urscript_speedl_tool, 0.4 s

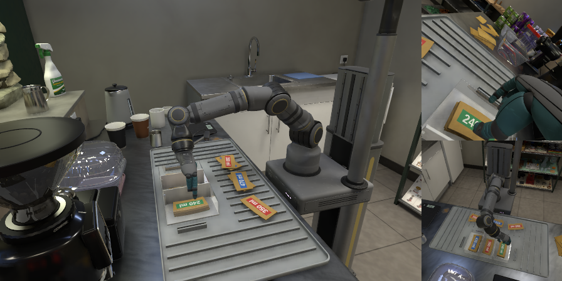R -62 435 636, 8 100 0, 12 -1 -99, 25, tips 13 14 104, 13 66 105, 5 37 62. Base. Camera 509, -1 40 92, 100 3 0

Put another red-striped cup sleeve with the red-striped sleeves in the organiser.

speedl(in_tool([0.166, 0.014, 0.007, -0.23, 0.25, 0.93]), a=5)
rq_move(164)
set_thumb([0.000, -0.009, 0.000])
set_index([0.000, 0.004, 0.000])
set_middle([0.000, 0.000, 0.000])
set_base([0.000, 0.000, 0.000])
